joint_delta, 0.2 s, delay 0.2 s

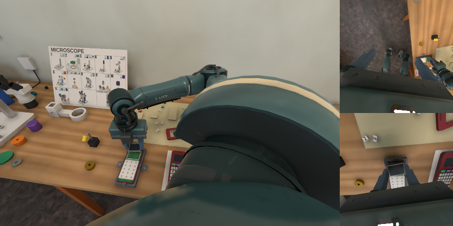R joints 54 63 -66 127 -108 92 116, 349 -248 839, 0 -1 -100, -83 -56 0, 43. L joints 121 24 -98 83 -63 98 -122, 471 96 1120, 0 0 -100, 0 -100 0, 110. Torso joints 353. Base. Head -57 43. Camera 75 -69 1286, 40 -61 -68, -84 -55 0

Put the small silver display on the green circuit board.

R481459489516469510632494 B500500500 E500500
